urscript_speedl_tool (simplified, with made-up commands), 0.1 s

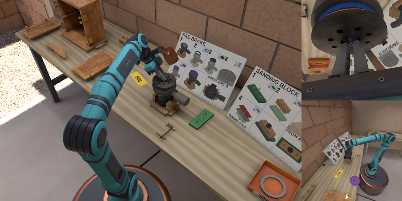R 21 874 1020, 55 82 -15, 26 0 97, 9. Base. Camera 1084, -4 71 70, 100 5 0

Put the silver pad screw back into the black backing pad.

speedl(in_tool([0.005, 0.000, 0.008, 0.00, 0.00, 0.00]), a=5)
rq_move(255)
set_base([0.000, 0.000, 0.00])
